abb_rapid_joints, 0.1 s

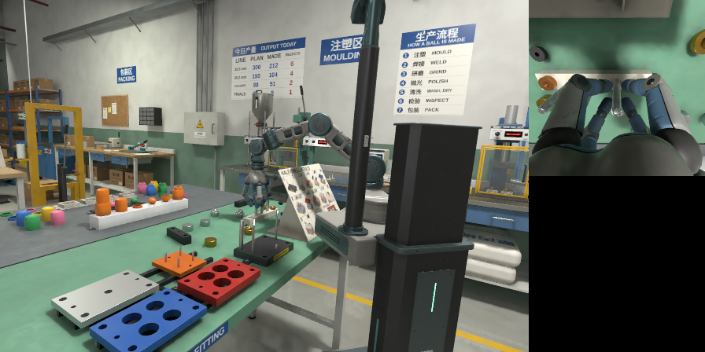R joints 23 -82 45 74 0 62 -29, 463 342 885, 0 0 -100, 4 100 0, 27, tips 0 -23 157, 23 0 157, 0 23 157, -23 0 157. Torso joints 579. Base. Camera -813 650 1207, 96 -26 -15, -25 -97 5
MoveAbsJ [23.4,-82.0,44.8,73.8,0.5,61.5,-29.4], vmax, fine, tool0;
g_MoveTo 27.3;
Set_thumb [0.0,-23.3,157.2];
Set_index [23.3,0.0,157.5];
Set_middle [0.0,23.0,157.1];
Set_ring [-23.1,0.0,157.1];
Set_torso [578.7];
Set_base [0.0,0.0,0.0];

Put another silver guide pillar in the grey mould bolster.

MoveAbsJ [23.5,-82.1,44.7,73.8,0.4,61.5,-29.4], vmax, fine, tool0;
g_MoveTo 23.4;
Set_thumb [0.0,-17.9,157.2];
Set_index [17.8,0.0,157.5];
Set_middle [0.0,17.7,157.2];
Set_ring [-17.7,0.0,157.2];
